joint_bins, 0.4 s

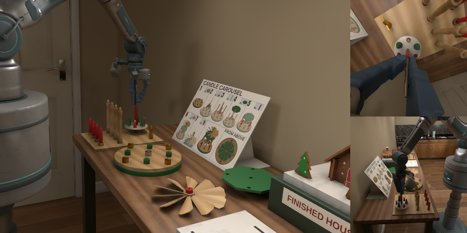R joints -16 54 82 -1 43 -19, 650 180 142, 1 -1 -100, -59 81 -1, 7. Torso joints 375. Base. Camera -234 -1080 481, 64 72 -25, 75 -66 5

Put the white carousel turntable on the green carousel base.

128 118 130 128 136 128 0 128 128 128 128
